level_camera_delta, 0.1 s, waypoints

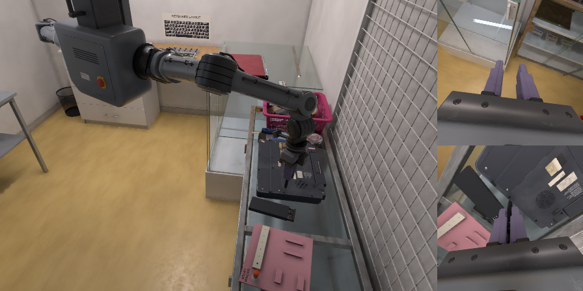R 266 677 724, 0 100 0, 70 0 72, 9. L -383 594 1592, 74 67 3, 4 0 -100, 26. Base. Camera 1758, 1 60 80, 100 -2 0

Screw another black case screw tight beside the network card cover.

R499498500500497500492 L501500500499500500500 B500500500
